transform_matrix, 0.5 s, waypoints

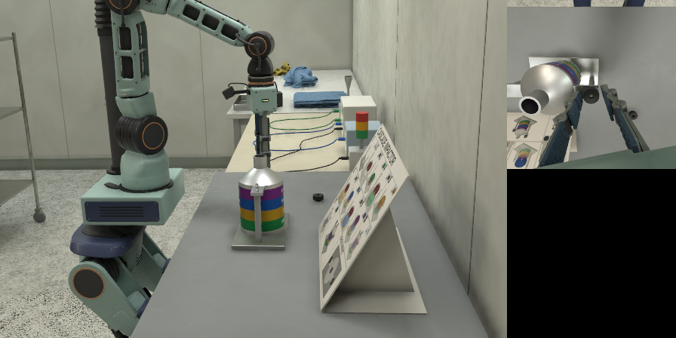R 362 -74 1029, 0 -1 -100, -27 96 -1, 39. Base. Camera 501 -1590 1442, -10 95 -28, 99 10 -4
matrix: -0.962 -0.272 -0.002 0.362 -0.272 0.962 -0.014 -0.074 0.006 -0.013 -1.000 1.029; gripper: 0.039
base: 0.000 0.000 0.000

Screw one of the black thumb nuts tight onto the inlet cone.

matrix: -0.510 -0.860 -0.003 0.362 -0.860 0.510 -0.005 -0.074 0.006 0.000 -1.000 1.027; gripper: 0.040
